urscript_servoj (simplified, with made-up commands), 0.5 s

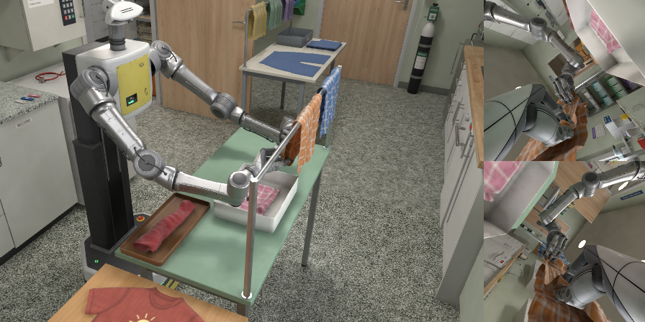R joints 50 23 -30 42 -29 60 -12, 844 -81 1067, 83 55 11, -56 81 18, 0, tips 17 40 135, 25 55 136, 8 53 136, -12 51 132. L joints 50 17 -16 34 -43 67 -11, 847 90 1047, 83 -55 11, 56 81 -19, 0, tips 17 -42 135, 26 -53 135, 6 -52 136, -11 -51 132. Torso joints 765. Base. Camera 1185 -1383 1847, -32 80 -51, 92 39 4
right: servoj([0.8724, 0.3936, -0.5322, 0.7279, -0.5022, 1.0445, -0.2081])
right: rq_move(255)
right: set_thumb([0.017, 0.040, 0.135])
right: set_index([0.025, 0.055, 0.136])
right: set_middle([0.008, 0.053, 0.136])
right: set_ring([-0.012, 0.051, 0.132])
left: servoj([0.8712, 0.3005, -0.2794, 0.5881, -0.7559, 1.1755, -0.1993])
left: rq_move(255)
left: set_thumb([0.017, -0.042, 0.135])
left: set_index([0.026, -0.053, 0.135])
left: set_middle([0.006, -0.052, 0.136])
left: set_ring([-0.011, -0.051, 0.132])
set_torso([0.765])
set_base([0.000, 0.000, 0.0000])

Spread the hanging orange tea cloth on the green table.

right: servoj([0.7955, 0.4233, -0.5153, 0.8950, -0.4749, 0.9650, 0.0042])
right: set_thumb([0.021, 0.072, 0.120])
right: set_index([0.021, 0.037, 0.128])
right: set_middle([0.006, 0.042, 0.130])
right: set_ring([-0.012, 0.052, 0.131])
left: servoj([0.7832, 0.3227, -0.2688, 0.7829, -0.7433, 1.1054, 0.0619])
left: set_thumb([0.021, -0.073, 0.121])
left: set_index([0.021, -0.036, 0.128])
left: set_middle([0.006, -0.042, 0.130])
left: set_ring([-0.011, -0.052, 0.132])
